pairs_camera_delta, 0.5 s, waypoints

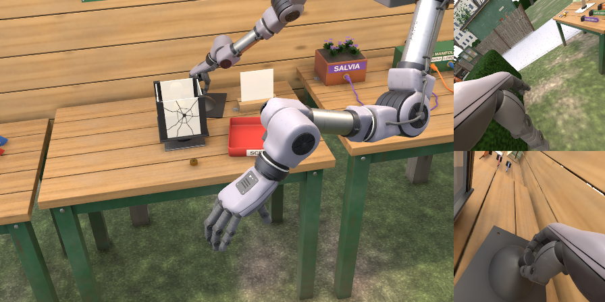R -108 -243 2047, 5 82 57, -94 -16 30, 21, tips 14 29 124, 22 66 125, 5 63 125, -12 43 56, -28 40 51. L 25 148 982, 4 82 57, 93 -24 27, 96, tips 15 12 123, 26 -105 124, 5 -106 125, -16 -106 122, -40 -102 103. Base. Camera 1026, -4 -82 -57

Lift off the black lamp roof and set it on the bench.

R: position x=+0 y=+3 z=+2 rotation rx=-0.2 ry=-0.5 rz=+0.0 grip=-15 thumb thumb_x=+1 thumb_y=+8 thumb_z=-2 index index_x=-1 index_y=-5 index_z=-1 middle middle_x=+0 middle_y=-5 middle_z=-2 ring ring_x=+0 ring_y=+0 ring_z=+0 little little_x=+0 little_y=+0 little_z=+0 | L: position x=+0 y=+0 z=+0 | base forward=+0 left=+0 turn_left=+0.0
